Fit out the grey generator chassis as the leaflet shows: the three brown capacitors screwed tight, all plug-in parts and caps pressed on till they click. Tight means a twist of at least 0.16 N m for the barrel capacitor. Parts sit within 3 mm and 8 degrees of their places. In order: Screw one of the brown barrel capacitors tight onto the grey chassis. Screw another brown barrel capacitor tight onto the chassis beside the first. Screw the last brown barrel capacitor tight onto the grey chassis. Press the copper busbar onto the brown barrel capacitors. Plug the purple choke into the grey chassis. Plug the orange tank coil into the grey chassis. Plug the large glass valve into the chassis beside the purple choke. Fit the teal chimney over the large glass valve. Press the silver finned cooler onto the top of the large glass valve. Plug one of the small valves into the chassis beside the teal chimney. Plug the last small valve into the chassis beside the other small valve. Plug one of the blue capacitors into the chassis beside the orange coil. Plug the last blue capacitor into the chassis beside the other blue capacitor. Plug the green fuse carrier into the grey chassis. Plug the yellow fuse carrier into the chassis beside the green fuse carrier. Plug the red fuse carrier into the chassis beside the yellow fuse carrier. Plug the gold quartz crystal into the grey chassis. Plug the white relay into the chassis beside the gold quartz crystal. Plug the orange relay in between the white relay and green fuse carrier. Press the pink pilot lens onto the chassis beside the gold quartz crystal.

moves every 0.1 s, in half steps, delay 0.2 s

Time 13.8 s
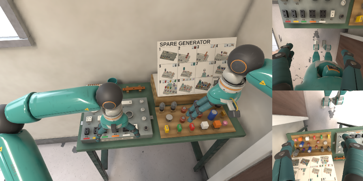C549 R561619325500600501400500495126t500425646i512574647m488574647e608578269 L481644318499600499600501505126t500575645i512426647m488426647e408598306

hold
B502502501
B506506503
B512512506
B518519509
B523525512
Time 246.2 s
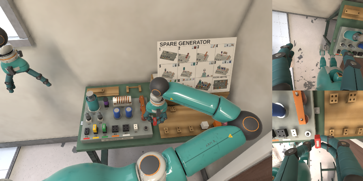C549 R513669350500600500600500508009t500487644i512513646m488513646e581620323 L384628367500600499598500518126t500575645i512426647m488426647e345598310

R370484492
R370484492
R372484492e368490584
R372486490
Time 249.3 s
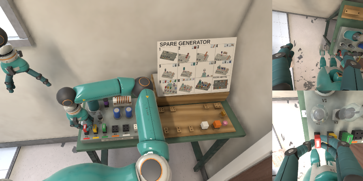C549 R435678346504600499599496510009t500487644i512513646m488513646e504629365 L384628367500600499598500518126t500575645i512426647m488426647e345598310

R500518500
R500522500e500502500
R502524500e502504500
R502522500t500528484m500475487
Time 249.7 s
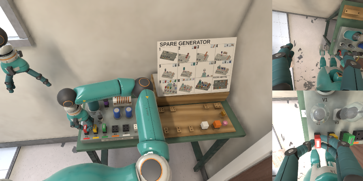C549 R435680346504600500599496510009t500487643i512514646m488513646e504629365 L384628367500600499598500518126t500575645i512426647m488426647e345598310

R500524500
Rt500529483m500476488
R500500502
hold
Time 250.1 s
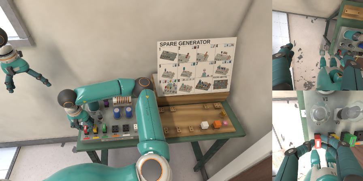C549 R435680346503600500599497510009t500487643i512514645m488514645e505629365 L384628367500600499598500518126t500575645i512426647m488426647e344597310

hold
hold
hold
hold
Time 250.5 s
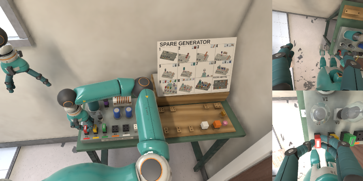C549 R435680346504600499599496510009t500487643i512514646m488514646e504629365 L384628367500600499598500518126t500575645i512426647m488426647e344597310

R502502500t500517492i500486494m500486494
R502500500t500502500i500498500m500498500
Rt500499500i500501500m500501500
R500496500t500498500i500502500m500502500
R500482500t500498499i500502499m500502499
R502464500i500502500
R516450502i500501500m500501500
R534448506t500499501i500502501m500502501
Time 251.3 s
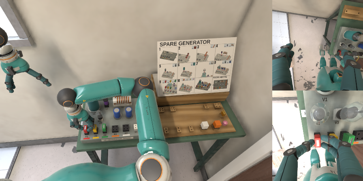C549 R435678346504600499599496510015t500484644i512516646m488516646e504628365 L384628367500600499598500518126t500575645i512426647m488426647e344597310

R566466510t500497502m500503501
R596488514t500497502i500502501
R618498520500500500500t500497501i500502500
R628498522500500502500
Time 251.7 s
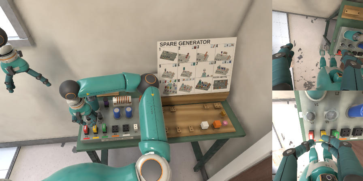C549 R443669347503600500599497510018t500482644i512518646m488518646e512623364 L384628367500600499598500518126t500575645i512426647m488426647e344597310

R630500522m500501500e638504460
R628500520t500499500e636496444
R628500520
R630500522
